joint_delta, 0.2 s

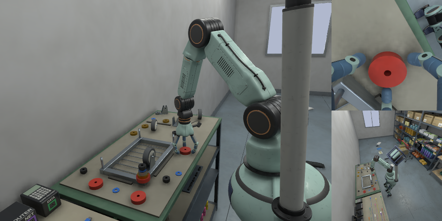R joints 31 35 120 9 20 -152, 344 -218 25, 0 0 -100, -39 92 0, 70, tips 0 -44 146, 37 21 146, -37 21 146. Torso joints 301. Base. Camera 15 738 607, 38 -86 -34, -92 -39 -4

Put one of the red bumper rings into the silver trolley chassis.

R499502500501498499501t500500500i500500500m500500500 B500500500
